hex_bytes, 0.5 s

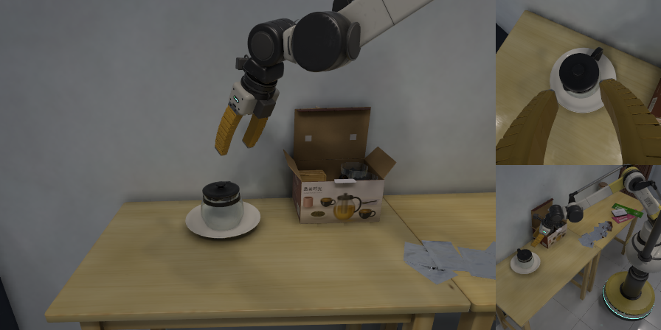R -36 238 728, -31 86 41, 79 0 61, 56. Camera 475, -1 36 93, 100 3 0

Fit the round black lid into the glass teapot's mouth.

7F97FE7E0800800800806
